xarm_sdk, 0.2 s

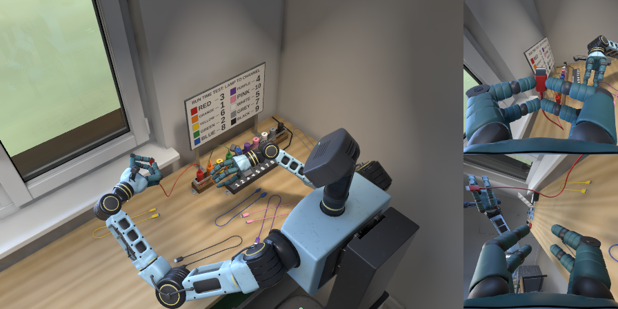R 488 78 239, 23 94 -25, 20 -30 -93, 31, tips 18 -24 131, 19 24 131, -19 23 131, -19 -23 131. L 574 270 386, 38 -92 -6, -87 -33 -37, 10, tips 19 13 108, 19 -13 108, -19 -6 109, -19 6 109. Base. Camera -286 624 1294, 56 -44 -70, -64 -77 -2
right.set_servo_cartesian([488.2, 78.4, 239.1, -105.2, -15.0, -10.0])
right.set_gripper_position(236)
right.move_thumb(18.4, -23.6, 131.1)
right.move_index(18.6, 23.6, 131.0)
right.move_middle(-18.6, 23.4, 130.9)
right.move_ring(-18.6, -23.3, 130.9)
left.set_servo_cartesian([574.1, 270.0, 385.7, -99.1, -67.8, -149.1])
left.set_gripper_position(78)
left.move_thumb(18.6, 13.2, 108.0)
left.move_index(18.6, -13.3, 108.1)
left.move_middle(-18.6, -6.4, 108.8)
left.move_ring(-18.6, 6.1, 108.8)
base.move(0.0, 0.0, 0.0)

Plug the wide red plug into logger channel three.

right.set_servo_cartesian([488.2, 85.9, 246.9, -92.6, 4.3, -3.4])
right.set_gripper_position(234)
right.move_thumb(18.4, -23.4, 131.1)
right.move_index(18.6, 23.6, 130.9)
left.set_servo_cartesian([543.0, 234.8, 344.3, -97.0, -48.8, -165.1])
left.set_gripper_position(0)
left.move_thumb(18.6, 12.0, 107.6)
left.move_index(18.6, -10.9, 106.5)
left.move_middle(-18.6, -2.5, 106.2)
left.move_ring(-18.6, 2.9, 106.2)
base.move(0.1, 0.1, 0.0)
